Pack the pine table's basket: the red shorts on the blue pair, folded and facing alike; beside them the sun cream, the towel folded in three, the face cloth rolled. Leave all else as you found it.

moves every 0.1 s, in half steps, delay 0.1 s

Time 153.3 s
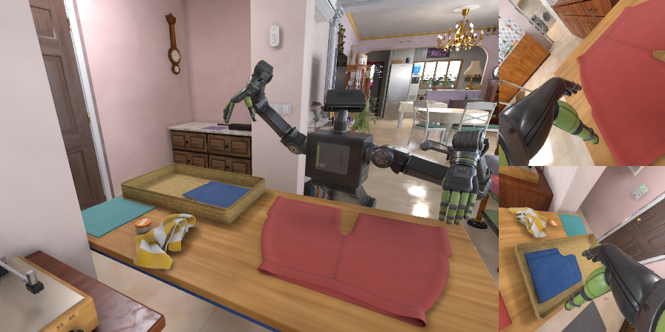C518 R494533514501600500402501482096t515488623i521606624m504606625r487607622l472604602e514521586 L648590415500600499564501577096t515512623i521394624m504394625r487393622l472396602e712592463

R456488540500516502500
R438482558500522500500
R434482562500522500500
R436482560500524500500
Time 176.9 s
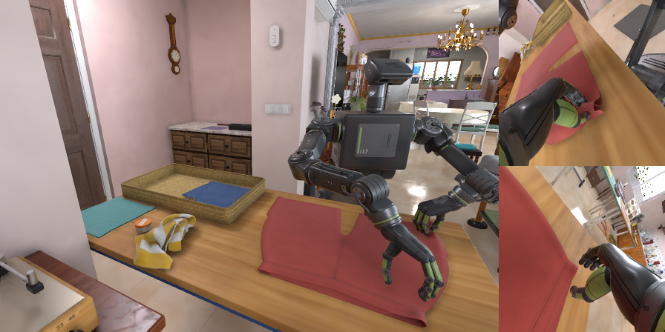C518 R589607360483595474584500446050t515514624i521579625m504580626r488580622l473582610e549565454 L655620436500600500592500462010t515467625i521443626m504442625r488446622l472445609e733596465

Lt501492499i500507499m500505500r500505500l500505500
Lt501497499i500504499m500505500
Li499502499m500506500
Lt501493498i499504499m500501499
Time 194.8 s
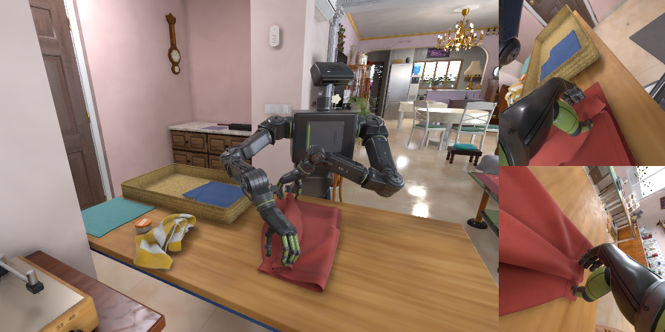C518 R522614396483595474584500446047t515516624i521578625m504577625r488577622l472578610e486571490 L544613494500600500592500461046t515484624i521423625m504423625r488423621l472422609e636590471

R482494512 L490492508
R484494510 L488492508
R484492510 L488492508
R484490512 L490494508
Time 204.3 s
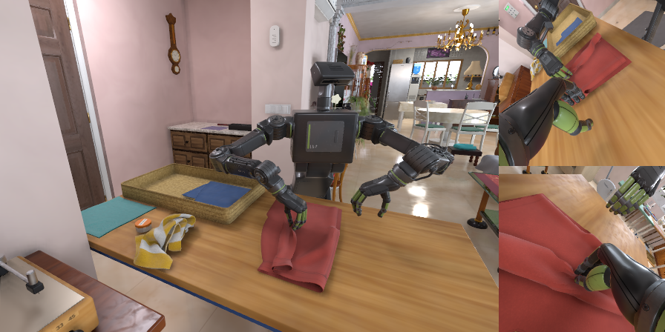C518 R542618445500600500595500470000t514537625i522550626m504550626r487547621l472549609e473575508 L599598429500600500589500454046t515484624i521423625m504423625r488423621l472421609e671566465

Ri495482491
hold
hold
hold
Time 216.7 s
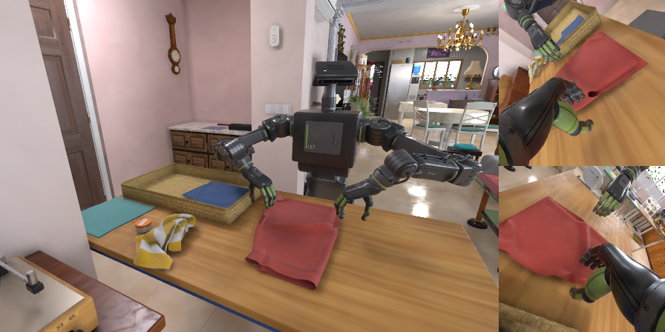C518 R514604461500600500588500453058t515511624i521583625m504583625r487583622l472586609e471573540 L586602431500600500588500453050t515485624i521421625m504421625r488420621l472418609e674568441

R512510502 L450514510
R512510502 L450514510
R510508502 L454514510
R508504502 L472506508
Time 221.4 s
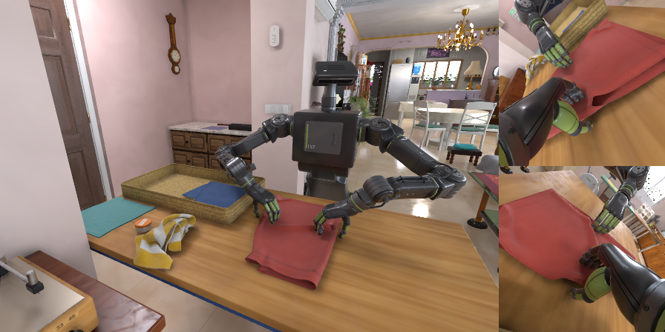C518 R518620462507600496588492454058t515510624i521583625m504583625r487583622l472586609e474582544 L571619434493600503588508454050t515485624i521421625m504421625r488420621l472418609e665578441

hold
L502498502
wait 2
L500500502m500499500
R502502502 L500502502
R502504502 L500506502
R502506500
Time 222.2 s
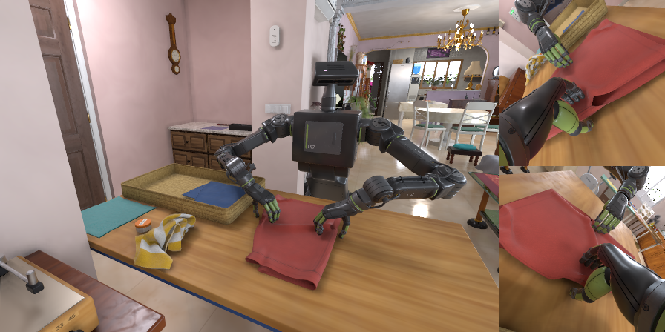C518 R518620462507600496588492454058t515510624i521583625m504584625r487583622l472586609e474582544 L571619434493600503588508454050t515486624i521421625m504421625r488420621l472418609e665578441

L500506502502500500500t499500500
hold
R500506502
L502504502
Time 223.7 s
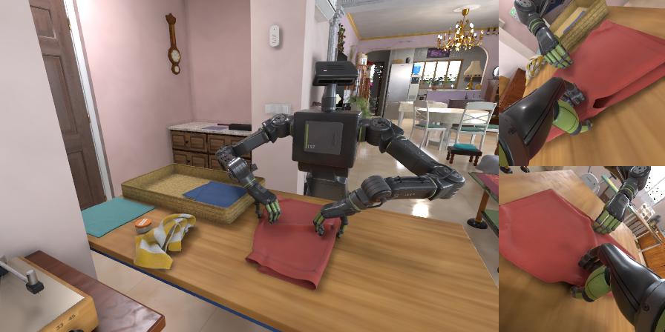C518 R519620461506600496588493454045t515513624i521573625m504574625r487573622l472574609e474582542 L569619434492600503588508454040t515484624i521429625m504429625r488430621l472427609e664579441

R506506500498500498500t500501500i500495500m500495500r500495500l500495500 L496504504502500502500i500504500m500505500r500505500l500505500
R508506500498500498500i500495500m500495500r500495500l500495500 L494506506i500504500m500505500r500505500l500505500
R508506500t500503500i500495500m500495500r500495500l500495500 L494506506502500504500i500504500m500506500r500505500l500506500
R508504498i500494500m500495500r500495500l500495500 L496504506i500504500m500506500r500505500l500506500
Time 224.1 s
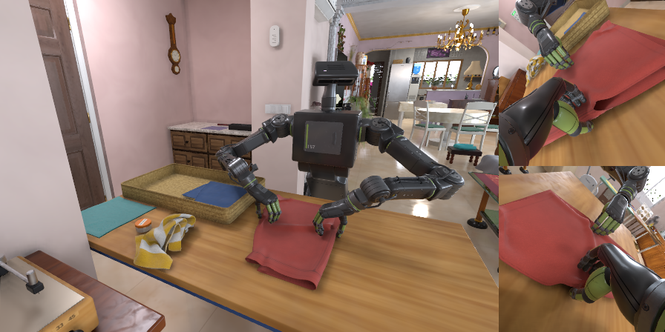C518 R520620460508600495588491454044t515509624i521567626m504568626r487567622l472568609e475583542 L568619435492600504588509454039t515488624i521434625m504434626r488436621l472433609e663579441

R506504498498500496500i500494500m500495500r500495500l500495500 L496504504502500504500i500504500m500506499r500505500l500506500
R506506498i500494500m500494500r500495500l500495500 L494504506502500504500i500504500m500506499r500505500l500506500
R506506500498500496500i500494500m500494500r500495500l500495500 L494506506502500504500i500504500m500506499r500505500l500506500
R508506500i500494500m500494500r500495500l500495500 L494504506502500504500i500504500m500505500r500505500l501506500
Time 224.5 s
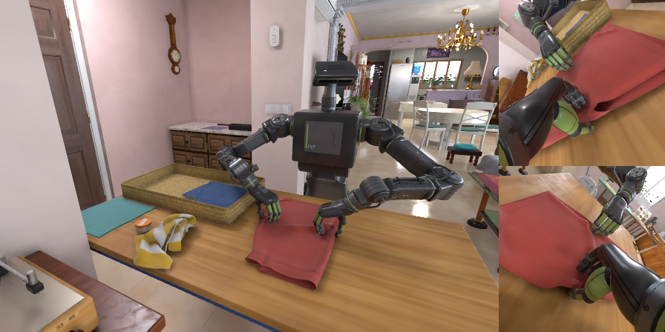C518 R521620459509599495588490454038t515509624i521561626m504563626r487560622l472561609e475583542 L567619436490599505588511454034t515488624i521438625m504441625r488443622l472441609e663580441

R508504498498498496500i500493499m500494499r500495500l500495500 L494504506502500504500i500504500m500504500r500505500l501506500
R508504498498498494500i500493499m500494499r500494500l500495500 L494504506504500506500i500505500m500505500r500505500l500506500
R508506498498500494500i500494499m500494499r500494500l500495500 Li500505500m500505500r500505500l500505500
R508506500i500495500m500495500r500494500l500495500 Li500505500m500505500r500504500
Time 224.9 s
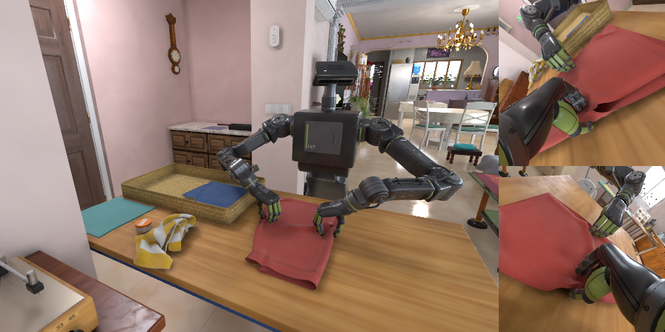C518 R523619459511599494588488455031t515509624i521554625m504555625r487554622l472555609e475584541 L566619436487599506588514454029t515489624i521443625m504447625r488449622l472448610e663580441

R506504500498500496500i500495499m500495500r500495500l500495500 Li500505500m500505500
Rm500495500 Li500505500
Rt501512500i500499500m500499500 Li500506499
Rt501525498i499494498m500497498 Lt501481498i500506497m500503498
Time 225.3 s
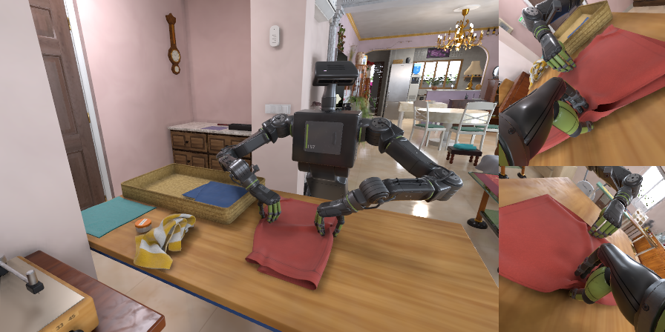C518 R523619458512599493588486455025t515509624i521548625m504550626r487548622l472549609e476584541 L566619436487599507588515454023t515488624i521448626m504452626r488453622l472451610e663580441

Rt503537493i499487494m500493496 Lt502468494i499511495m501506496
Rt503537489i498483491m501490495 L500504502t503459489i498514493m501509495
Rt503527490i499487493m501491497 Lt503467489
R500500502t503527490 Li498514493
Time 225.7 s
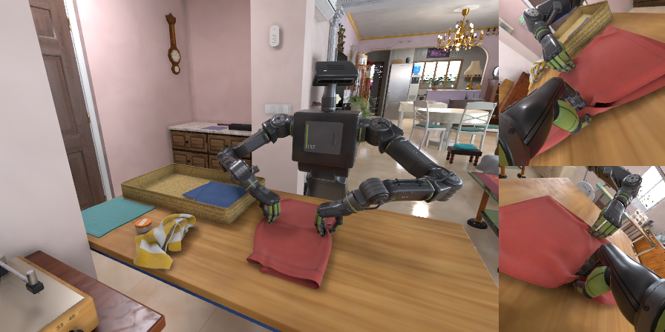C518 R524620458513599493588485455001t515529623i518544623m505545623r487547622l472549609e476584542 L566619436486599507588515454003t516472623i521455624m505454624r488453622l472451610e663581441

Lt502472490
Lt502471489
Rt502527490 Li498515492
Lt502471489
R500492502 L502496502
R500482502 L502484502
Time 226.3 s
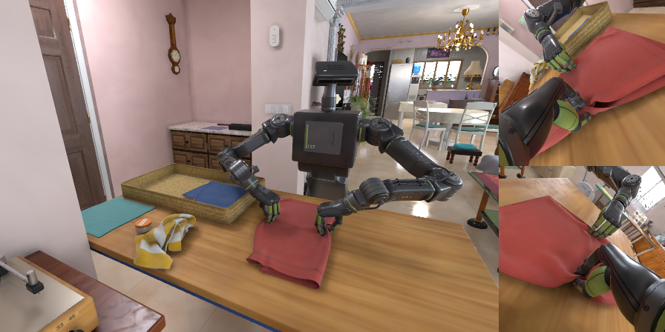C518 R524620458513599493588485455000t516530623i521545624m507544624r487547622l472549609e476584542 L566619436486599507588516454001t517470623i521454624m505455624r488453622l472451610e663581441

R500474502t502527489 L500476502
R502470502 L500474502
R502470502 L502472502
R502470502 L502472500
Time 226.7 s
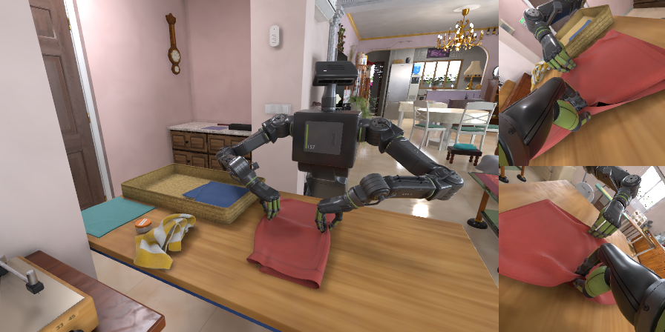C518 R523615459513599493588485455000t516530623i521545624m507545624r487547622l472549609e475583541 L566615436486599507588515454000t516469623i521454624m505455625r488453622l472451610e663579441

R500470502 L500472500
R500470502 L500472502
R500472502 L500472502
R500472502 L502472502
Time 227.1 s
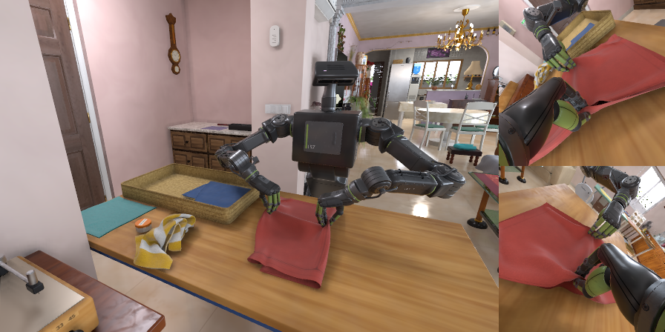C518 R523609459513599493588485455000t516530623i521545624m507545624r487547622l472549609e474581540 L566609436486599507588515454000t516469623i521454624m505455625r488453622l472451610e663577440

R500472502500500498500 L502472502
R502472502 L502472502
R502480502 L500480500
hold
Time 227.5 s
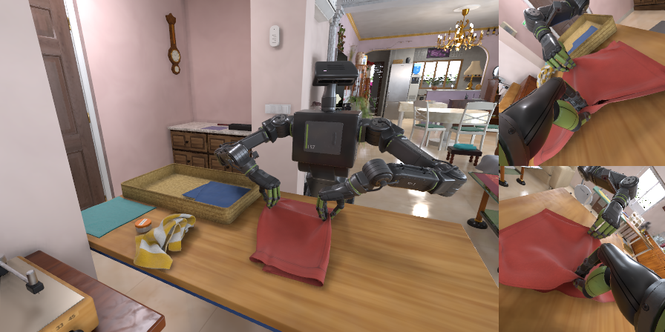C518 R523604459514599493588484455000t516530623i521545624m507545625r487547622l472549609e474579540 L566604436486599507588515454000t517469623i521454624m505454625r488453622l472451610e663575439

hold
hold
hold
R504510500502500504500
R508520498
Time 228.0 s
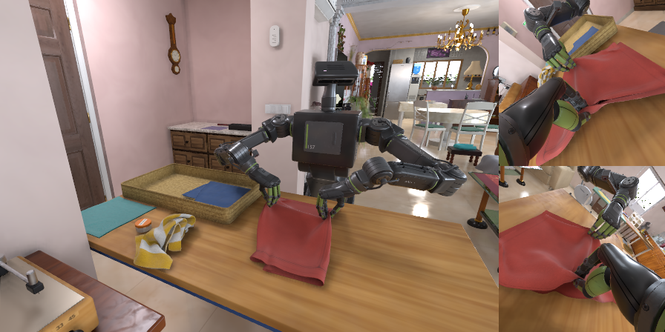C518 R524603459514599493588484455000t516530623i521545624m507545625r487547622l472549609e474578539 L566603436486599507588515454000t517469623i521454624m505454625r488453622l472451610e663575439

R510524496502500506500 L502498502
R508524496504500506500
R508524496502500506500
R510524498502500506500
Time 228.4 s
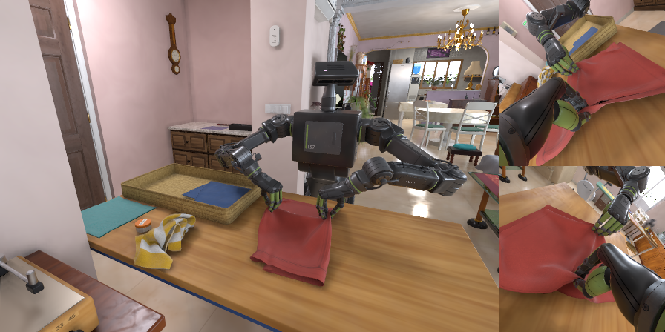C518 R525608458510599495588489454000t516530623i521545624m507545625r487547622l472549609e475580537 L566603436486599507588515454000t517469623i521454624m505454625r488453622l472451610e663575439

R510524498502502506500
R508524496502502506500
R510524498502500506500
R510522498502500504500
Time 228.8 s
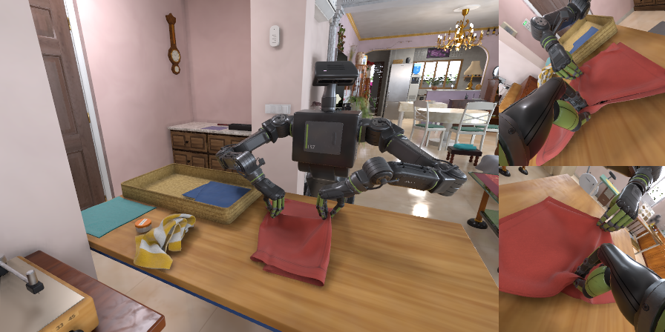C518 R527614457506600497588494453000t516530623i521545624m507545624r487547622l472549609e476581536 L566603436486599507588515454000t517469623i521454624m505454625r488453622l472451610e663575439

R506514498
R502504502500500502500
hold
hold
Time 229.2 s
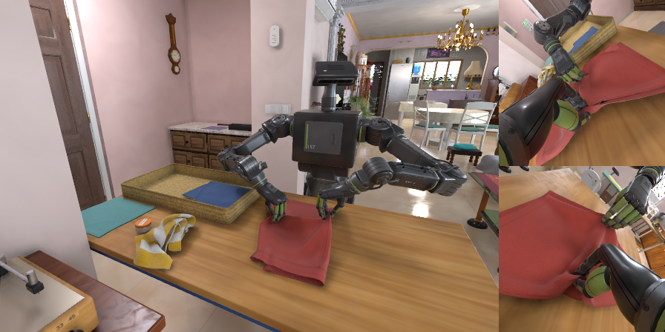C518 R528617456504600498588496453000t516530623i521545624m507545625r487547622l472549609e477583535 L566603436486599507588515454000t517469623i521454624m505454625r488453622l472451610e663575439

hold
hold
R496498502t502525490i498488494m498495496r500501500l500502500
R492498504t501512496i499503500m497506500r500508500l498510502
R492498506t499494501i501520503m498524502r498524501l498522502
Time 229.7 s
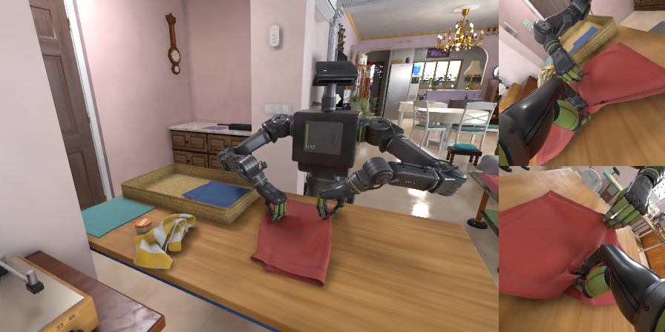C518 R527617456503600498588496453000t516530623i521545624m506545624r487548622l472550609e477582535 L566603436486599507588515454000t517469623i521454624m505454625r488453622l472451610e663575439

R492498506t499484502i501531502m499528502r500529500l500528500
R492498506t499479502i500529500m499528500r500521500l502518499
R492498506t500487500m499515499r502509499l502509499
R494496506i500507499r501505499l501506499
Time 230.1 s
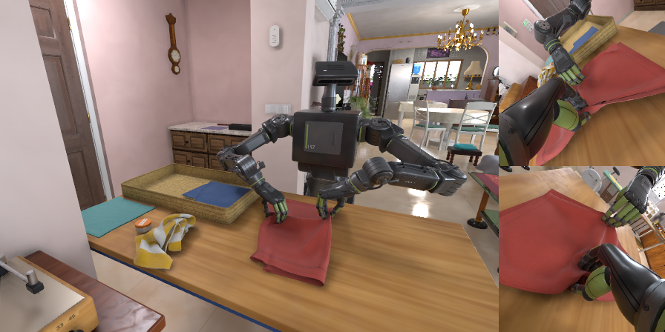C518 R525617457503600498588496453045t515516625i521575626m504576625r487576622l472577610e476582536 L566603436486599507588515454000t517469623i521454624m505454625r488453622l472451610e663575439

R494496506
R492498506r500503500
R492498506
R492498506500500498500
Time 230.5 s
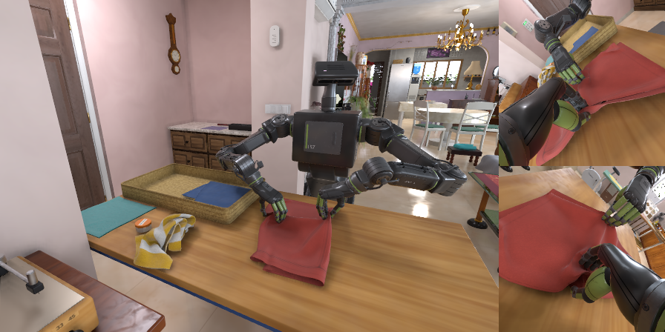C518 R523617458503600498588496453051t515514624i521579625m504579625r487580622l472582609e476582538 L566603436486599507588515454000t517469623i521454624m505454625r488453622l472451610e663575439

R492498506
R492498506
R492498506
R492498506
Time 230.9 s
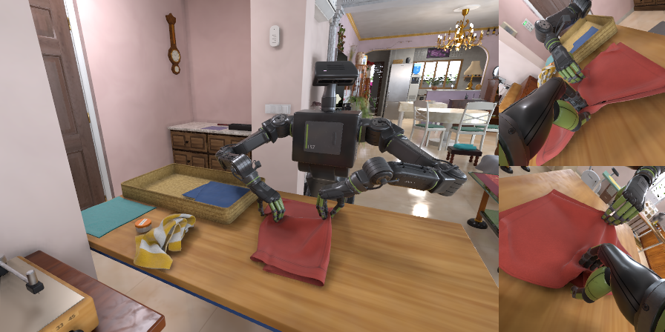C518 R522617459504600498588495453051t515514624i521579625m504579625r487580622l472582609e475582539 L566603436486599507588515454000t517469623i521454624m505454625r488453622l472451610e663575439

R492498506
hold
hold
hold
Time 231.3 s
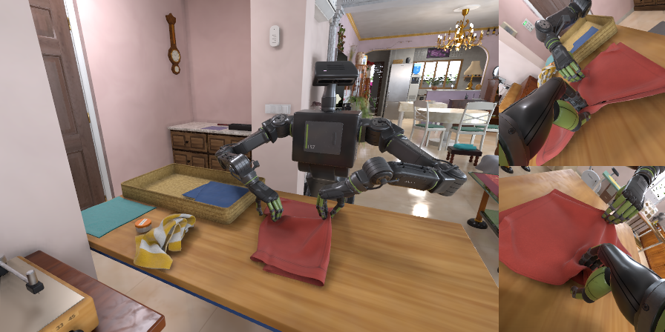C518 R520617460504600498588495453051t515514624i521579625m504579625r487580622l472582609e475581540 L566603436486599507588515454000t517469623i521454624m505454625r488453622l472451610e663575439

hold
hold
R502498502
hold
R502498502
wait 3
R502502502
R502506502
R500506502
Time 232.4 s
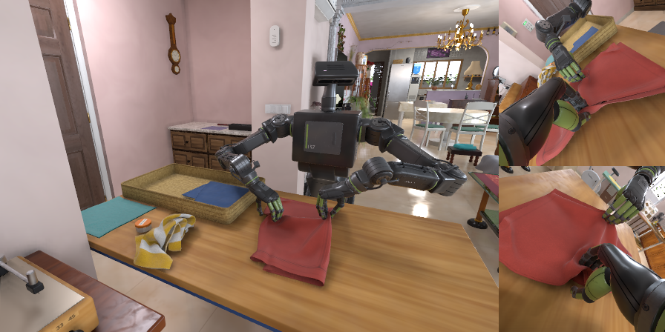C518 R521618460504600498588495454051t515514624i521579625m504579625r487580622l472582609e475582540 L566603436486599507588515454000t517469623i521454624m505454625r488453622l472451610e663575439

R500506502
R500506502
R500506502500498502500
R502506502e500496494
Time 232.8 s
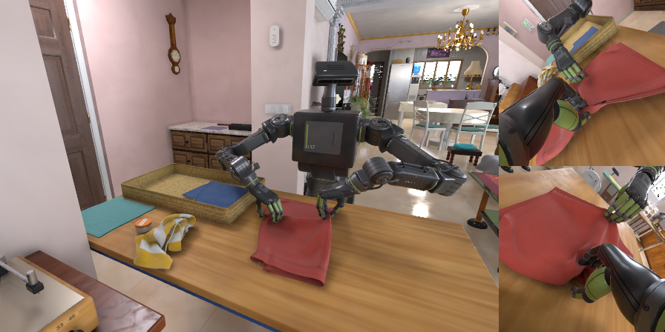C518 R520619460504600498588495454051t515514624i521579625m504579625r487580622l472582609e475582541 L566603436486599507588515454000t517469623i521454624m505454625r488453622l472451610e663575439

R502506502
R500506502t500501501m501500501
R500498502
Ri500501501m501501501
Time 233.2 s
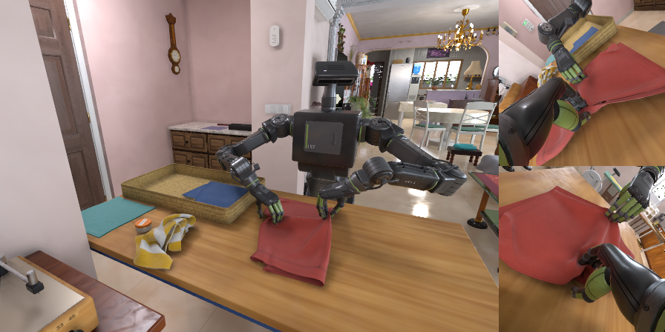C518 R521620460504600498589495454050t515514624i521579625m504579625r487580622l472582609e475582540 L566603436486599507588515454000t517469623i521454624m505454625r488453622l472451610e663575439

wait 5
Rm500501501
R500502502
R500504502i499500499
R502504502502500500500m499500500
hold
R500506502
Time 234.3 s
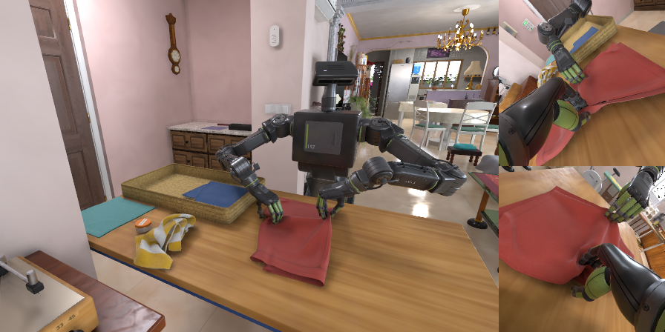C518 R521620460504600498589495454050t515515625i521579625m504579625r487580622l472582609e475582540 L566603436486599507588515454000t517469623i521454624m505454625r488453622l472451610e663575439

hold
Rm500501501
Ri501501501m500502501
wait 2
Rm500502501
R502504502t500505500i500495500m500496501r500495500l500496500
R504504502
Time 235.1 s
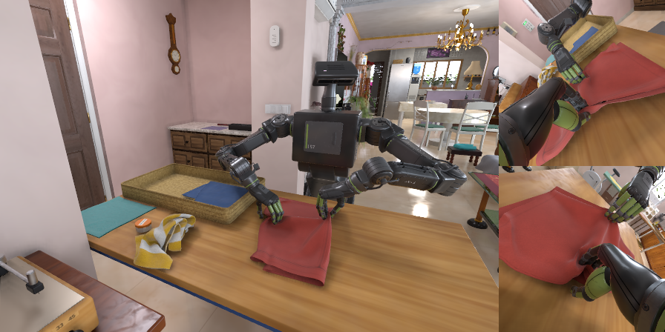C518 R521620460504600498589495454050t515515625i521579626m504579625r487580622l472582609e475582540 L566603436486599507588515454000t517469623i521454624m505454625r488453622l472451610e663575439

R506504500t500505500i500494500m500495501r500495500l500496500
R504506500t500505500i500494500m500495500r500495500l500496500
R504506500t500505500i500494500m500495500r500495500l500496500
R504506500500500500500t500505500i500494500m500495500r500495500l500496500
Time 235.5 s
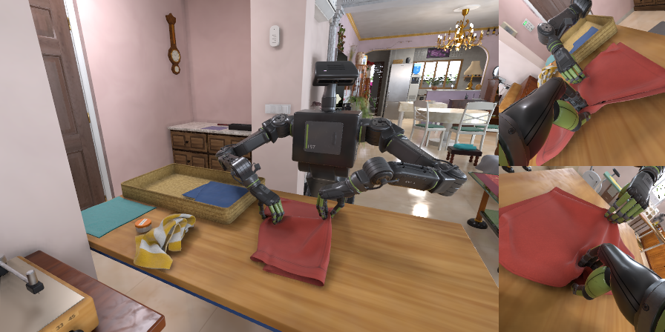C518 R522620459504600498589495454038t515520625i521573626m504574625r487574622l472577609e475582540 L566603436486599507588515454000t517469623i521454624m505454625r488453622l472451610e663575439

R504506500t500505500i500493500m500495501r500495500l500496500
R504504500t500505500i500493500m500496501r500495500l500495500
Rt500505499i500493499m500496500r500495500l500495500
R504506502t500506499i500492499m500495500r500495500l500495500
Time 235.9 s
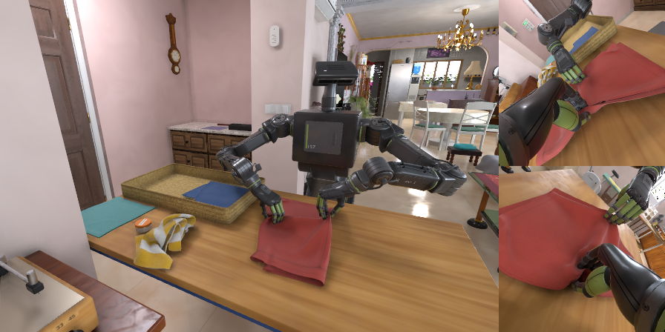C518 R523620459505600497589494454026t515526625i521567626m504568625r487568622l472571609e476583539 L566603436486599507588515454000t517469623i521454624m505454625r488453622l472451610e663575439

R504506500500500500500t500505500i500493499m500495500r500494500l500495500
R504506500500500498500m500496500r500494500l500494500
R504506502t500503500i500494499m500496500r500494500l500494500
R504506502t500505500i500495500m500496501r500494500l500494500
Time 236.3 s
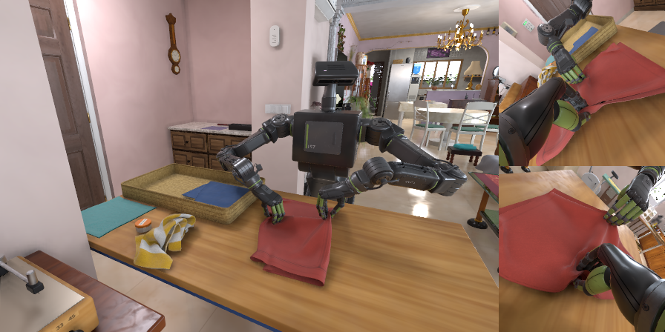C518 R524620458506600497589493455016t515531625i521561625m504562625r487561622l472565609e476583539 L566603436486599507588515454000t517469623i521454624m505454625r488453622l472451610e663575439

R504506500500500498500t500506500i500495500m500496501r500494500l500494500
R506506500t500507499i500495500m500496500r500494500l500494500
R506506500500500498500t500509499i500494500m500495500r500494500l500494500
R506506500500500498500t500504499i500494500m500495500r500494499l501494500
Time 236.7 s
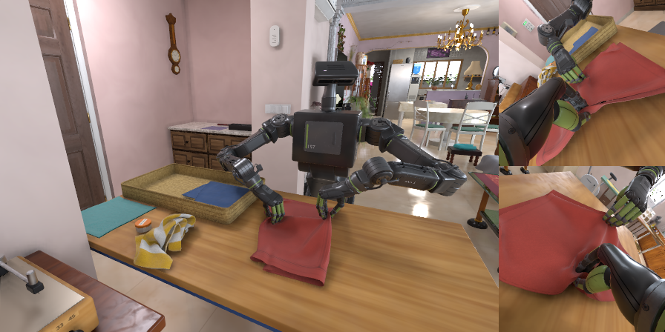C518 R525620458507600496589492454010t515532626i521556626m504558625r487554622l472557610e476583538 L566603436486599507588515454000t517469623i521454624m505454625r488453622l472451610e663575439

R504506500i500493499m500495500r500495499l501494500
Ri500494498m500495500
Rm500495500
Rm500495500
